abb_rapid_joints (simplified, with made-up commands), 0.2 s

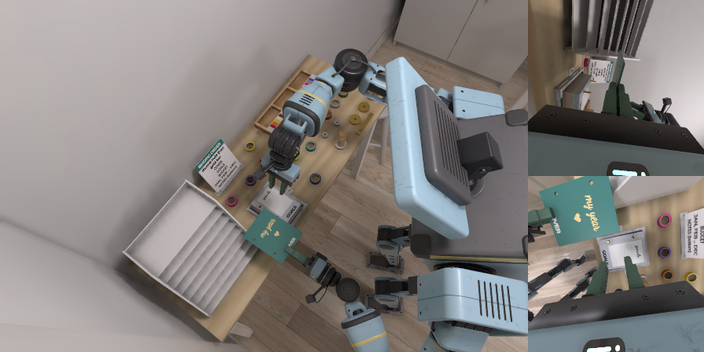R joints 126 24 -95 91 -82 75 2, 545 -41 214, 11 23 -97, 91 -42 0, 30. L joints 36 46 -49 129 134 35 -8, 482 132 134, 91 -42 1, 0 2 100, 2. Torso joints 413. Base. Camera 417 404 1224, 16 -42 -89, -98 -18 -9
T_ROB_R: MoveAbsJ [125.5,24.0,-94.5,91.1,-81.8,74.5,1.8], v10, fine, tool0;
T_ROB_R: g_MoveTo 30.0;
T_ROB_L: MoveAbsJ [35.9,46.5,-49.0,129.0,133.7,34.9,-7.8], v10, fine, tool0;
T_ROB_L: g_MoveTo 2.1;
Set_torso [412.6];
Set_base [0.0,0.0,0.0];

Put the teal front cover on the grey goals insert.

T_ROB_L: MoveAbsJ [38.2,37.5,-54.2,126.0,132.8,38.8,-13.3], v300, fine, tool0;
T_ROB_L: g_MoveTo 3.0;
Set_base [-0.1,0.2,0.0];
